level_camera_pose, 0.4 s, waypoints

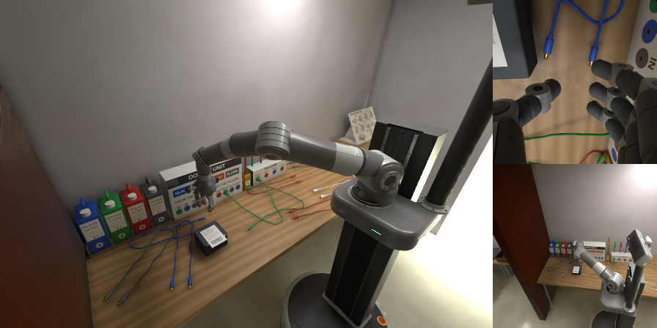R -205 713 875, -5 100 8, -56 -10 82, 36, tips 0 -30 176, 30 28 178, 0 29 178, -30 28 178. Base. Camera 841, -1 48 88, 100 1 0
R449678469495600508444490582036t500500500i500500500m500500500r500500500 B500500500

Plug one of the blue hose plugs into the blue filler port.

R439688476493599510444488582036m500500501
